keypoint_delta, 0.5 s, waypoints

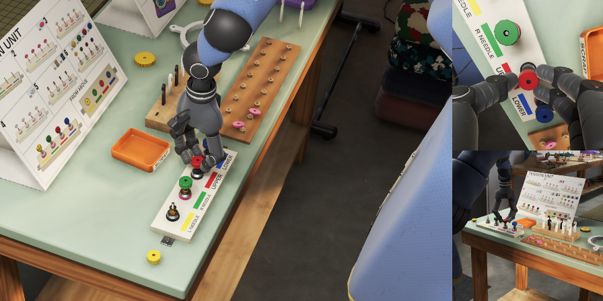R 6 1138 1162, 0 100 0, -68 0 73, 21, tips 0 -24 177, 15 20 178, -15 19 178. Base. Camera 2071, 4 69 72, 100 -6 0

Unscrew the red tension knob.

R500500499460500482539499520t500497500i500506500m500506500 B500500500
